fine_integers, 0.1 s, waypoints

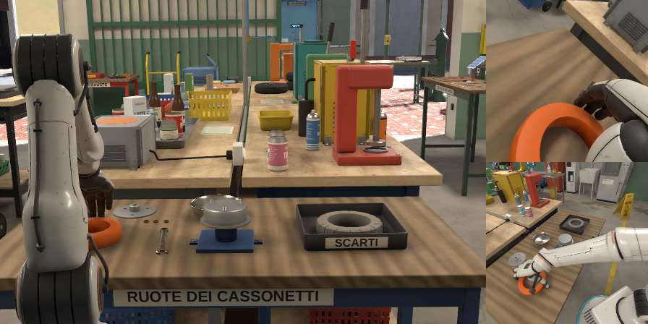R 456 436 19, -1 0 -100, 69 72 0, 136, tips 21 -37 163, 30 169 163, 5 169 164, -17 170 159, -40 166 131. Base. Camera -445 -710 523, 80 56 -22, 57 -82 -2
45644,43604,1869,-11630,-29098,12,13630,2112,-3688,16315,2951,16928,16318,540,16947,16368,-1742,17031,15903,-4008,16625,13058,0,0,0

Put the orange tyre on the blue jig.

45651,43591,1760,-11660,-29135,88,13630,2112,-3088,16515,2951,16327,16718,540,16547,16768,-1742,16431,16303,-4008,16425,13258,1,-18,0
